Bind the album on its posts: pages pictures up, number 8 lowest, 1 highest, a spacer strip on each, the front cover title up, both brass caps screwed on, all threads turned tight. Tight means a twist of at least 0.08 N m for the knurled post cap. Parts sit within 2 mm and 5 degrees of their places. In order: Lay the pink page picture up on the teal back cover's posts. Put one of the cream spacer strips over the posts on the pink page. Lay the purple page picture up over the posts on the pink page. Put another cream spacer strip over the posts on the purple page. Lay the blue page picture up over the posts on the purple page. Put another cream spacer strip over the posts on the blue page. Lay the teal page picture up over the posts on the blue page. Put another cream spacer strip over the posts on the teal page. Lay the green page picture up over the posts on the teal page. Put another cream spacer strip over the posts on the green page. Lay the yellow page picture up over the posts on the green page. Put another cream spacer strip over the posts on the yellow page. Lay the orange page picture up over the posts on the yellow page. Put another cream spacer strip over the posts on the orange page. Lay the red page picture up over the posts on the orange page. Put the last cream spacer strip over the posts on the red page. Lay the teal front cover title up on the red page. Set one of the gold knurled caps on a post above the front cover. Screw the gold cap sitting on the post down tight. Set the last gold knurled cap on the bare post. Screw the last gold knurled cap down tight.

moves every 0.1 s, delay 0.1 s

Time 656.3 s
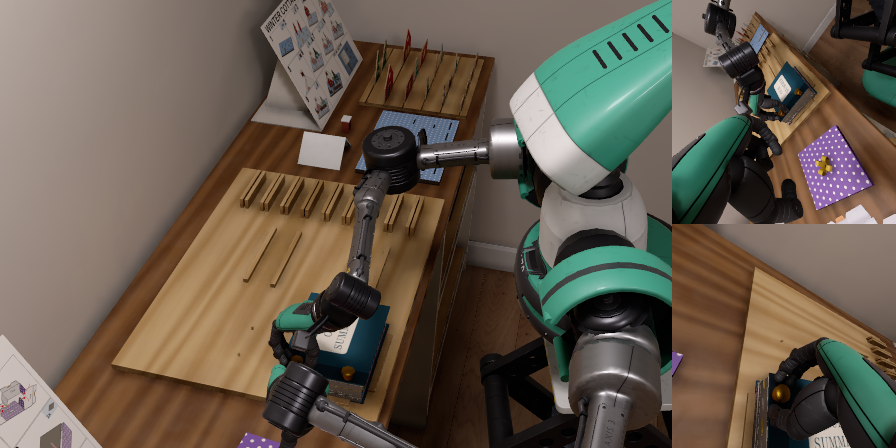C536 R484760507499600502419498558028t515526624i524568625m506569626r490541560l478539555e526703573 L488724440472596509472501404019t517477607i517430608m506456574r490460566l479461559e566693383

R502501501500453499500m501499499r500500502l501500502
R501500501500448499500e513488544
R502500501500447499500r500500502
R501500501499447499500r500500502l500500502e516489537
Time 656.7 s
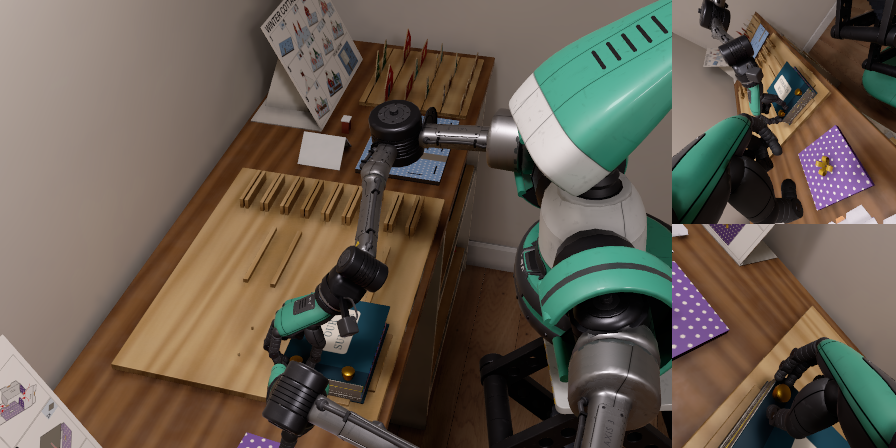C536 R485760508500600503400500495028t515525625i523568625m507568625r490541563l479539557e529698588 L488723440472595509472501404019t517477607i517430608m506456574r490460566l479461559e566693383

R501501501499448499500
R500500501499452499500t499499500r499500502e510489520
R500500501499456499500
R499500501499459499500e502493504
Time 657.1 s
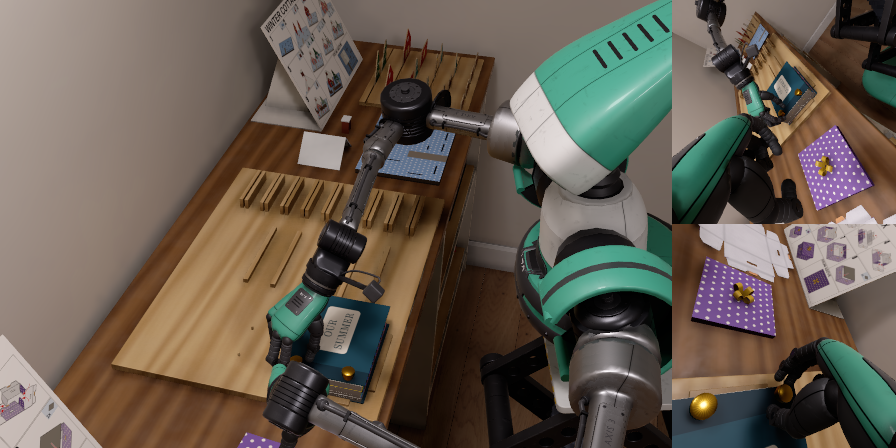C536 R485760508500600503427502431028t515525624i523568625m507568625r490541565l479539559e534694600 L488724440472596509472501404019t517477607i517430608m506456574r490460566l479461559e566693383

R498499501499460499500r500499501
R498499501499461500500
R499500501499458499500
R499500501500452499500
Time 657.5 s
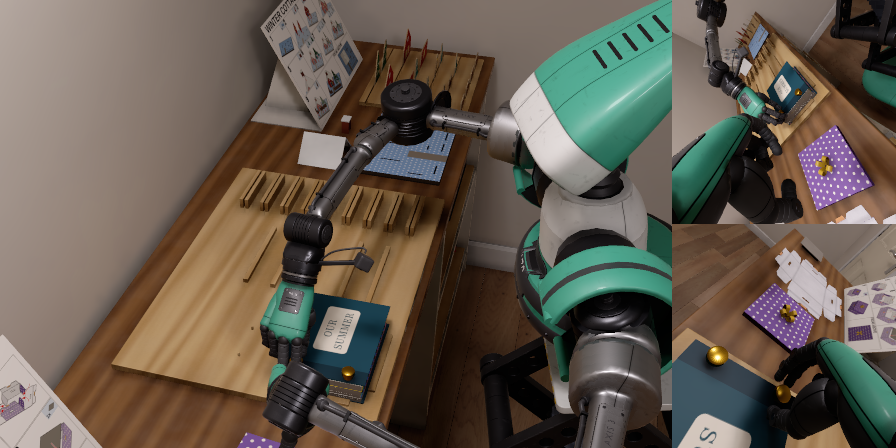C536 R485760508499600502476502403029t515525624i523568625m507568625r490540566l479539559e534694600 L488724440472595509472501404019t517477607i517430608m506456574r490460566l479461559e566693383

R499500500500448499500
R499500500500447499500
R499500500500447499500
R499500500500447500500t500501500i500501500
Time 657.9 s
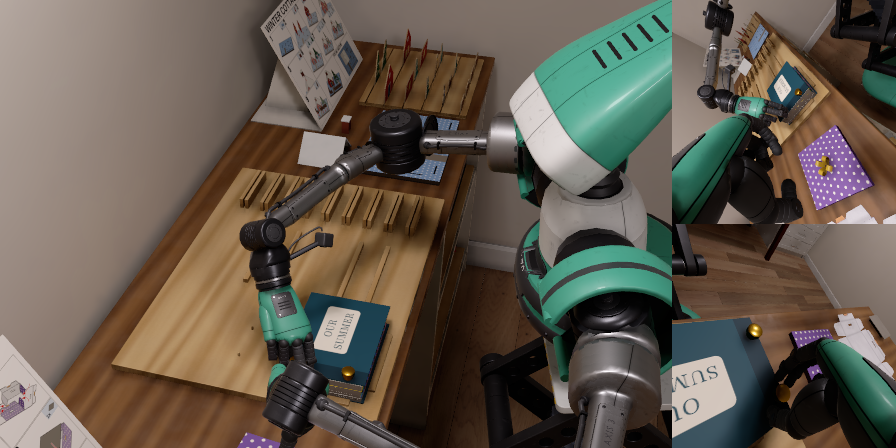C536 R485761508500600502547502412029t515525624i523568625m507568625r490540566l479539559e529702588 L488724440472596509472501404019t517477607i517430608m506456574r490460566l479461559e566693383

R499499500501447500500t500505500i500496500m500496500e489494439
R499499501501447500500t500505500
R499499500501452500500t500505500i500496500m500496500
R499500500502460500500t500505500i500496500m500496500
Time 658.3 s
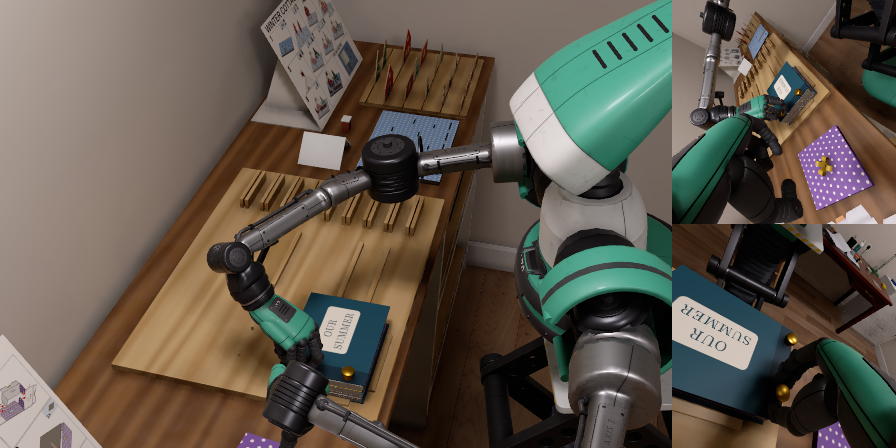C536 R484760508500600500594500467021t515529624i523565625m507565625r490540566l479539559e525701564 L488724440472596509472501404019t517477607i517430608m506456574r490460566l479461559e566693383

R499499501502474500500t500504500i500496500m500496500
R500499501502488501500t500499500i500496500m499500500
Rt500503499i500499500m500499500
Rt500509497i500498499m500497499r500501499l500500499
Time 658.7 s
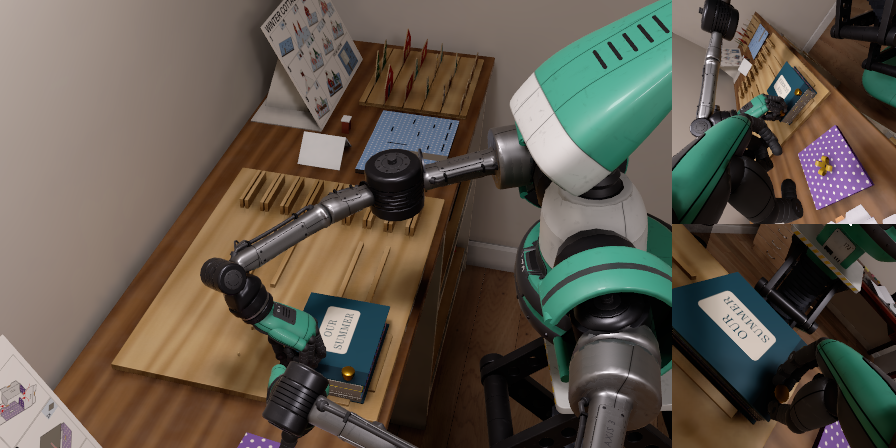C536 R485760508500600502600500497017t516530625i524562626m506563625r490540566l479539559e526700550 L488724440472596509472501404019t517477607i517430608m506456574r490460566l479461559e566693383

Rt500514496i499497498m500495498r500500497l501500497
R499500501500500500500t501512497
R500499501500503500500i499496499m500494498r500500497l501501497
R500499500500514500500r500500497
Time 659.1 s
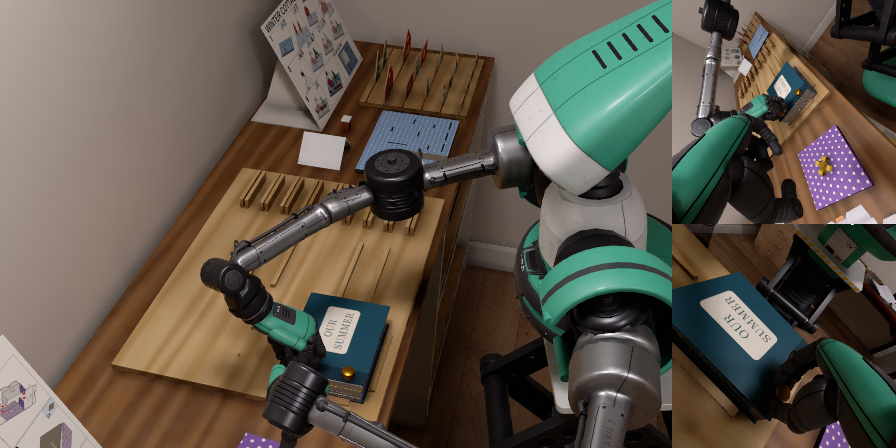C536 R484760508500600502600500497015t515533624i523562625m506563625r490540563l479539557e526700550 L488724440472596509472501404019t517477607i517430608m506456574r490460566l479461559e566693383

R501500500500527501500t501511497r500500497l500500498e496500531
R501500501500539501500m499493497r500500497l500500498
R501500501499548501500l500500498
R501500500499552501500t501512496i499495498r500501497l500501498e506506563
